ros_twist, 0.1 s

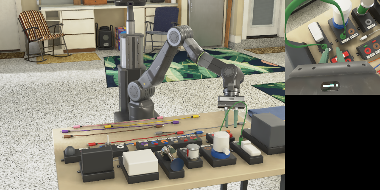R 727 213 103, 45 -19 -87, -42 -91 -2, 24. Base. Camera 2094 -544 710, -92 25 -30, 27 96 -1

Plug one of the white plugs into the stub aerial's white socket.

twist: {linear: {x: -0.019, y: -0.176, z: 0.095}, angular: {x: 0.46, y: 0.82, z: -0.79}}
gripper: {position: 0.024}
cmd_vel: {linear: {x: 0.000, y: 0.000}, angular: {z: 0.00}}
